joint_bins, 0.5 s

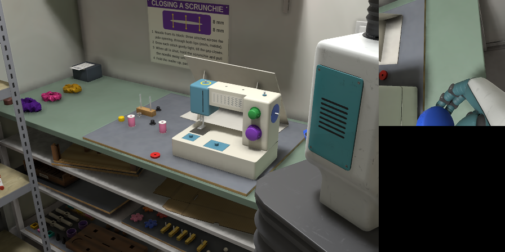R joints -21 50 122 37 -53 131, 422 -331 956, 57 68 -45, 26 -67 -69, 47, tips 15 15 124, 24 78 125, 6 77 125, -11 43 56, -22 42 51. Torso joints 431. Base. Camera -443 598 1570, 79 -45 -42, -50 -86 -2

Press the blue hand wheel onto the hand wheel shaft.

127 130 127 129 131 129 87 128 128 128 128 128 128 128 128 128 128 128 128 128 128 128 128 194 172 74
